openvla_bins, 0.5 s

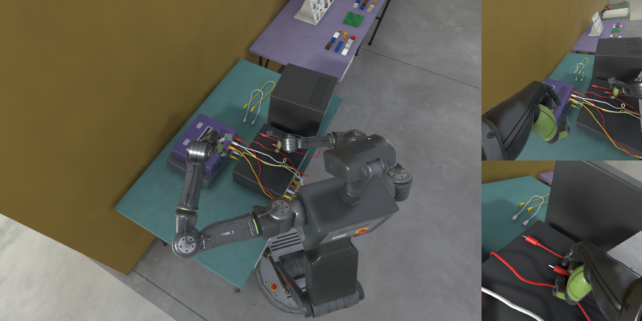R 195 -72 1520, -27 45 85, 39 -75 53, 11, tips 17 29 106, 17 65 108, 6 43 74, -10 40 66, -21 39 59. L -68 -51 1162, 41 37 83, 26 83 -50, 11, tips 18 -29 106, 17 -65 108, 6 -43 74, -10 -40 66, -21 -39 60. Base. Camera 1391, 0 -51 -86

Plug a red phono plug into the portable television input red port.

128 129 129 128 128 128 9 129 132 128 129 124 128 128 128 128 128 128 128 128 128 128 128 128 128 128 128 128 28 128 128 128 128 128 128 128 128 128 128 128 128 128 128 128 128 128 128
